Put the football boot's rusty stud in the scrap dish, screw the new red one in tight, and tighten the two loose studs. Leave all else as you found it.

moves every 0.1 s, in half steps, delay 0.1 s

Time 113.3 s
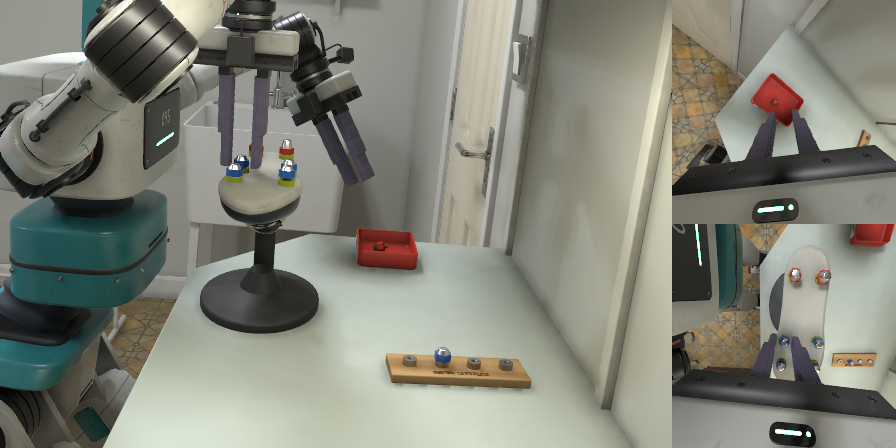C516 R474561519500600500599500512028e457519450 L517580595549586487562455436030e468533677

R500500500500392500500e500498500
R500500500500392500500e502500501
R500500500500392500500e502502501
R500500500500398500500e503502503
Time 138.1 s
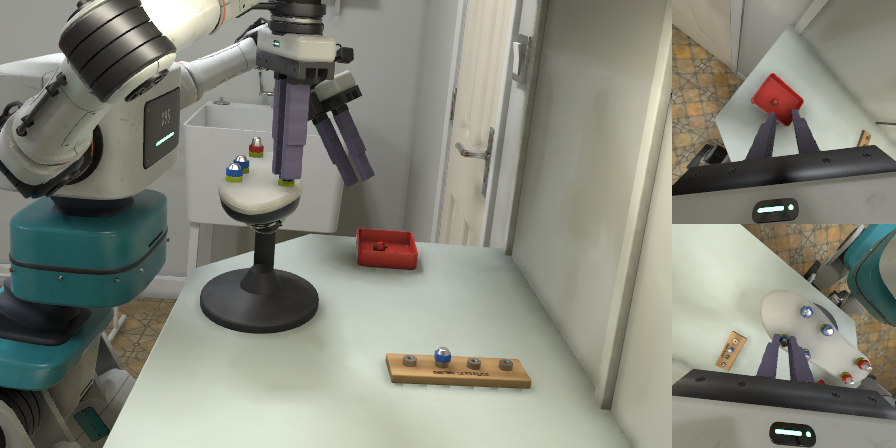C516 R490560506500600500454500589017e452519446 L517580595549586487562455436030e468533677

R501500498500584500500e486484504
R501500498500602500500
R501500498500606500500e482478506
R501500498500606500500
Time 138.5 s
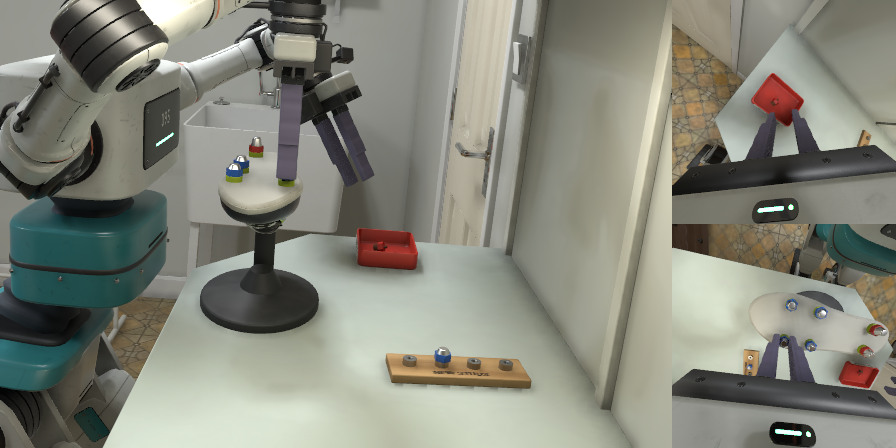C516 R490560506500600500505500600017e450516447 L517580595549586487562455436030e468533677

R500500497500606500500
R500500497500606500500e481476507
R500500497499606502500
R500500497497606500500e480476511
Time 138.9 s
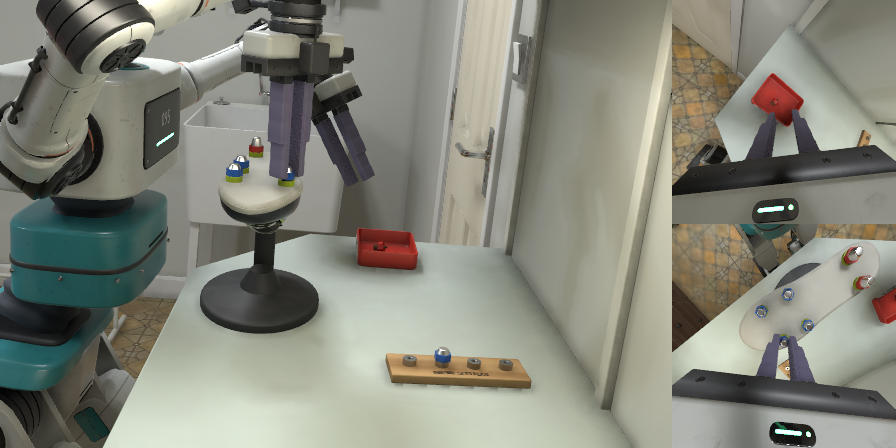C516 R490560506500600501582500558017e445510448 L517580595549586487562455436030e468533677

R500500497498606499500
R500500497500606500500e478476510
R500500497500606500500
R500500497499606502500e490488505
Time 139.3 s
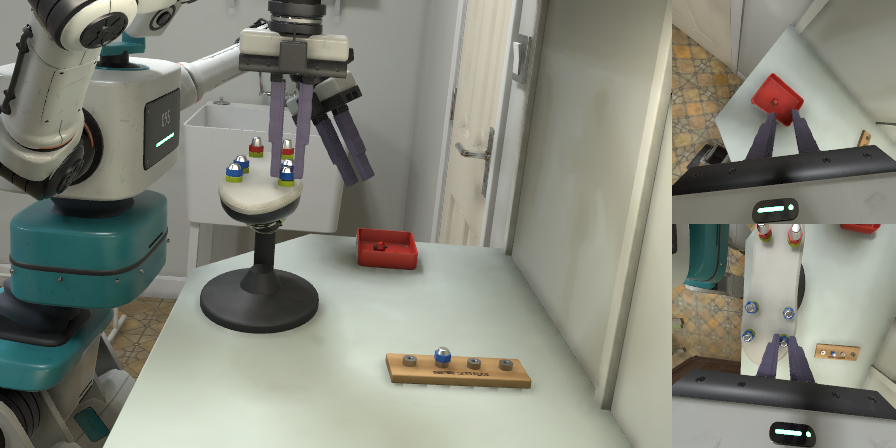C516 R490560506500600501600500491017e442507450 L518580595549586487562455436030e468533676

R498500496499606502500e499500502
R498500496500606500500
R498500496500606500500e500500500
R497500497499606502500e503500500
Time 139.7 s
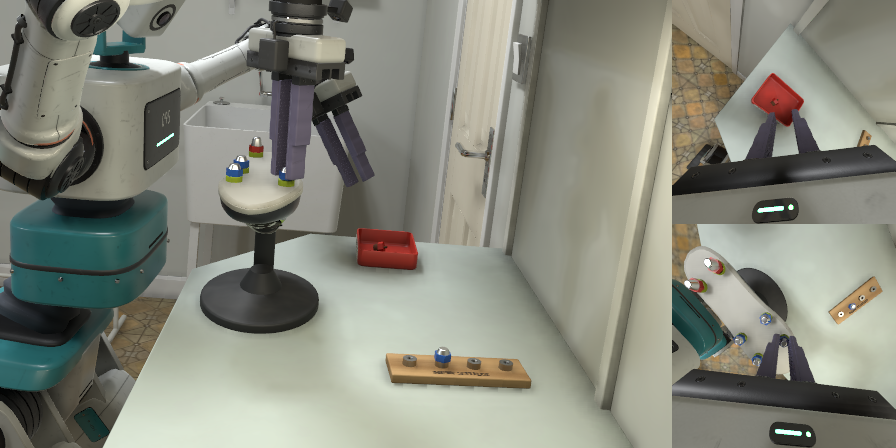C516 R490560506500600501554500416017e440505451 L518580595549586487562455436030e468533677

R497500497499606502500e502500501
R497500497499606502500e504504498
R497500497499606502500e503500500
R498500499500606500500e500498500
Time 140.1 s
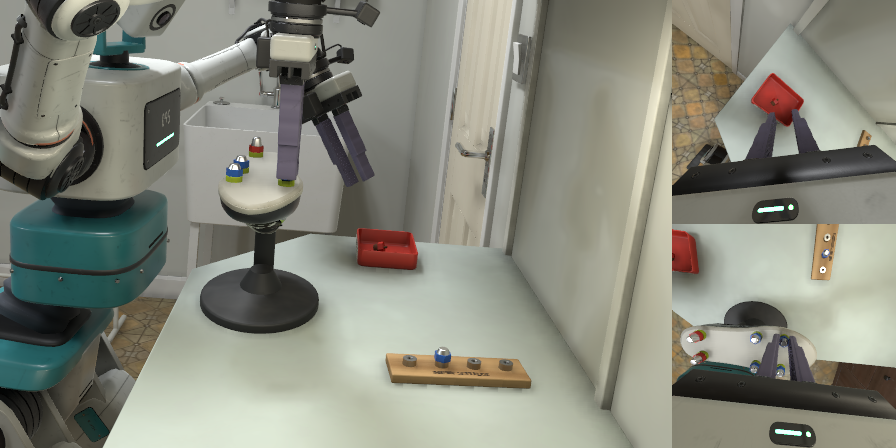C516 R490560506500600500487500401017e440505451 L518580595549586487562455436030e468533676

R498500499500606500500e500500500
R498500499500604500500e499498502
R498500499499604502500e502500501
R498500499499604502500e499500502
